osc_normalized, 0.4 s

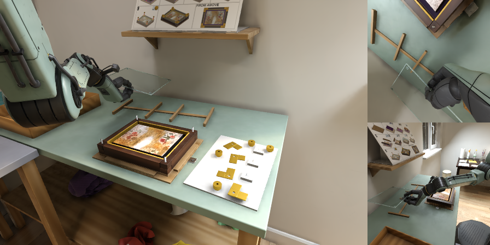R 474 581 132, 83 55 0, 0 0 -100, 0, tips 22 61 143, 26 78 151, 4 75 150, -13 45 71. Base. Camera 114 -280 411, 53 71 -46, 79 -61 -3

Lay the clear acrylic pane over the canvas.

[-0.143, -0.330, 0.014, -0.060, 0.021, -0.023, 1.00, 0.000, 0.000, 0.000, 0.000, 0.000, 0.000, 0.000, 0.000, 0.000, 0.000, 0.000, 0.000, 0.000, 0.000, 0.000]
